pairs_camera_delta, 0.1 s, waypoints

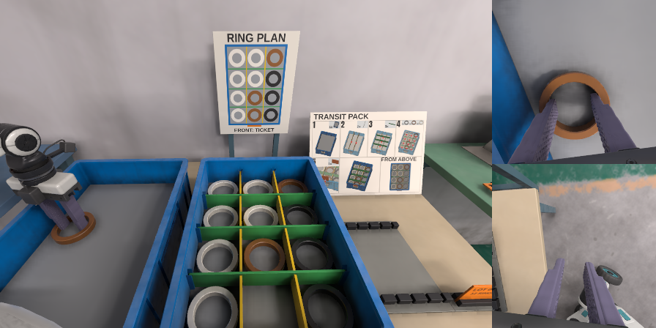R 520 286 178, 0 81 59, -19 58 -80, 28. L -461 162 588, -1 81 59, 99 8 -11, 48. Base. Camera 1291, 0 -81 -58

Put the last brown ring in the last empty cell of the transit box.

R: position x=+0 y=+0 z=+0 rotation rx=+0.0 ry=-0.4 rz=-0.2 grip=-1 | L: position x=+17 y=-9 z=-15 rotation rx=-0.2 ry=+0.1 rz=-0.2 grip=+3 | base forward=+0 left=+0 turn_left=+0.1
